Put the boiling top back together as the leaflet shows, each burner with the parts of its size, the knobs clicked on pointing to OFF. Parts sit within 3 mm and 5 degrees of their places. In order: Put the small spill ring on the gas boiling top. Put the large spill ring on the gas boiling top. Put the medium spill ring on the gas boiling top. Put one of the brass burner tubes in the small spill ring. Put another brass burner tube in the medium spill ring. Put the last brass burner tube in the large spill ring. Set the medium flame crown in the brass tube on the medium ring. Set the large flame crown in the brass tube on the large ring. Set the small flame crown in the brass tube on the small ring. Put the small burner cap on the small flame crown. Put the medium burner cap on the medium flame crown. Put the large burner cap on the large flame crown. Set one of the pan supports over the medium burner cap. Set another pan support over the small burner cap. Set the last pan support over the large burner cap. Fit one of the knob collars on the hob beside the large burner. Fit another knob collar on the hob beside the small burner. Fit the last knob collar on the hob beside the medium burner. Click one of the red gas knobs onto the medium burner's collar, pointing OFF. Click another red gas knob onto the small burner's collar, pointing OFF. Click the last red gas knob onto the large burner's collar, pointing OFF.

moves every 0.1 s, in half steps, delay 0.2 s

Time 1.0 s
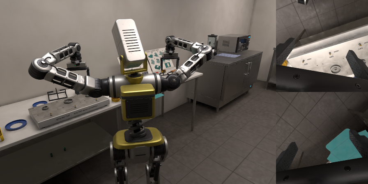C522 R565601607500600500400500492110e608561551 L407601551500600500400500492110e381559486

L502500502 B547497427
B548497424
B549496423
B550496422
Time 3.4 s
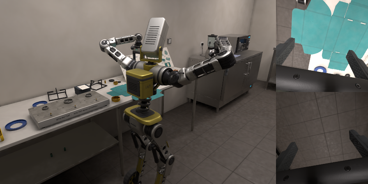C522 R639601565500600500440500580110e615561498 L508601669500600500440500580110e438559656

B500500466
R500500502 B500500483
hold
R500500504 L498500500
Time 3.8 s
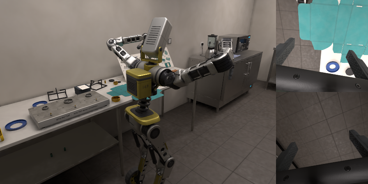C522 R638601551500600500449500586110e607561488 L519601669500600500449500586110e448559664

hold
L500500500
hold
hold
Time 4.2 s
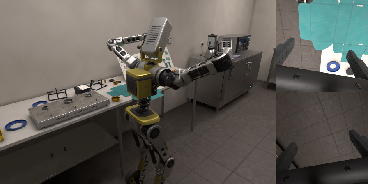C522 R638601552500600500449500586110e607561489 L518601669500600500449500586110e448559663

L490508522500500500460
L480518546500500500460
L470526570500500500460
L465530586500500500460
L461534590500500500460e486524500
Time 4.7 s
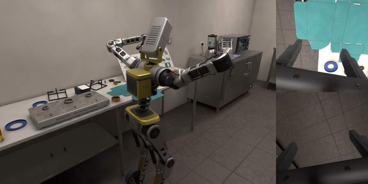C522 R638601552500600500449500586110e607561488 L514605678500600500449500586070e445565665

L461534592502500500480
L465536594
L471538594
L475542596
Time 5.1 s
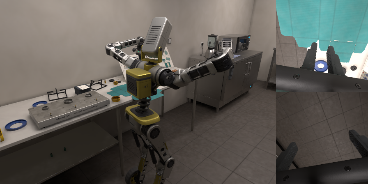C522 R638601552500600500449500586110e607561488 L507611696501600499449501586022e443569665

L481544596
L493548594
L507552590
L528556582
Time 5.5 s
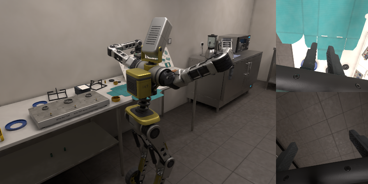C522 R638601552500600500449500586110e607561488 L503622719500600499449501586022e447575673

L546558572
L564558556
L578556540
L588552525
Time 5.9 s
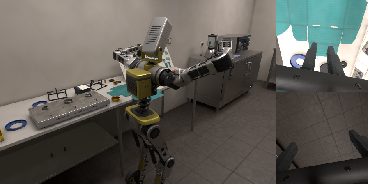C522 R638601552500600500449500586110e607561488 L512635735500600499449501586022e459590686

L594548513
L598542503
L600540495
L600538491
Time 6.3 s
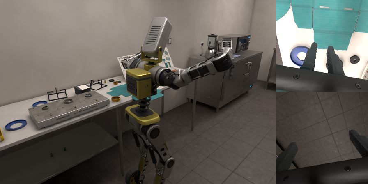C522 R638601552500600500449500586110e607561488 L532645738500600500449500586022e479611693

L598536489500500500500
L598534487
L596534487
L582536486
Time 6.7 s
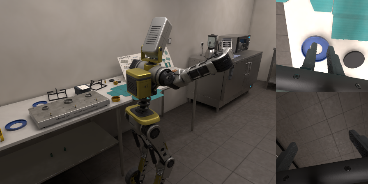C522 R638601552500600500449500586110e607561488 L554653735500600499449500586022e499618694

L564538488
L538534492
L516528498
L504518500
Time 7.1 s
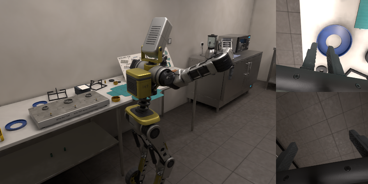C522 R638601552500600500449500586110e607561488 L568661733500600499449500586022e510620692

hold
hold
hold
L502522498
L506544494
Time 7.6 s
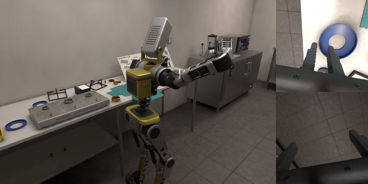C522 R638601552500600500449500586110e607561488 L569664733500600500449500586022e511621691

L506552494
L506546496
L504538498
L502526500
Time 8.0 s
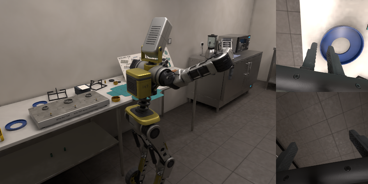C522 R638601552500600500449500586110e607561488 L570672732500600500449500586022e512625690

L500514500
hold
hold
L500498500500500500478
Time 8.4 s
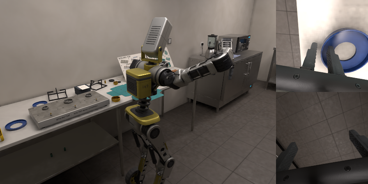C522 R638601552500600500449500586110e607561488 L570677732500600500449500586022e512627689

hold
hold
hold
hold
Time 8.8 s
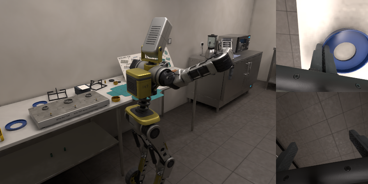C522 R638601552500600500449500586110e607561488 L570677732500600500449500586003e512627689

hold
L492484498
L478466494
L456454486
L436452480
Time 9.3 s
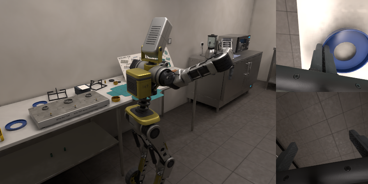C522 R638601552500600500449500586110e607561488 L569675731500600500449500586003e511626689

L422454476e408482511
L416456473e402472507
L414458471
L414458471
